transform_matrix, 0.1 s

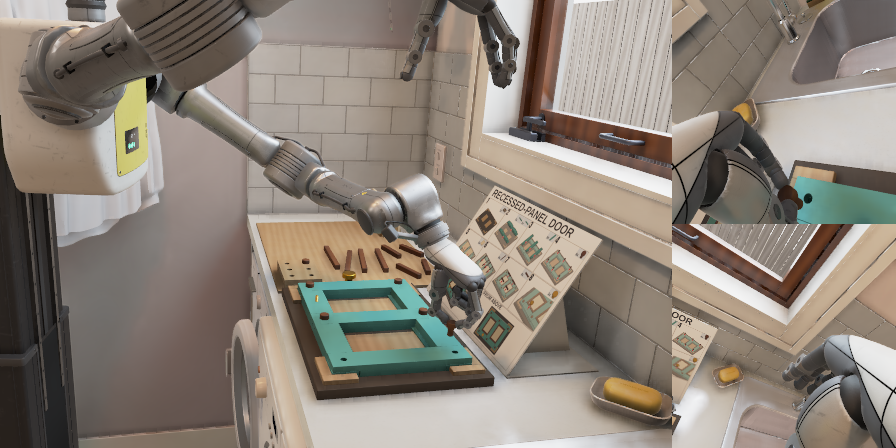R 626 -318 527, 0 0 -100, 99 -11 0, 104, tips 9 -10 133, 25 112 135, 7 113 135, -11 113 131. L 706 -160 92, -1 1 -100, -80 60 1, 4, tips 17 -37 122, 19 -65 124, 7 -48 68, -11 -47 61. Base. Camera 423 -1147 560, 7 96 -28, 100 -6 5
right matrix: 0.106 0.994 -0.003 0.626 0.994 -0.106 0.001 -0.318 0.001 -0.003 -1.000 0.527; gripper: 0.104; thumb: 0.009 -0.010 0.133; index: 0.025 0.112 0.135; middle: 0.007 0.113 0.135; ring: -0.011 0.113 0.131
left matrix: -0.604 -0.797 -0.012 0.706 -0.797 0.604 0.008 -0.160 0.001 0.014 -1.000 0.092; gripper: 0.004; thumb: 0.017 -0.037 0.122; index: 0.019 -0.065 0.124; middle: 0.007 -0.048 0.068; ring: -0.011 -0.047 0.061
base: 0.000 0.000 0.000

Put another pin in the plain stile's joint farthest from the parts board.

right matrix: 0.105 0.994 -0.003 0.626 0.994 -0.105 0.001 -0.318 0.001 -0.003 -1.000 0.527
left matrix: -0.603 -0.798 -0.003 0.714 -0.798 0.603 0.000 -0.172 0.001 0.002 -1.000 0.080; gripper: 0.000; thumb: 0.017 -0.042 0.121; index: 0.020 -0.060 0.121; ring: -0.011 -0.046 0.061
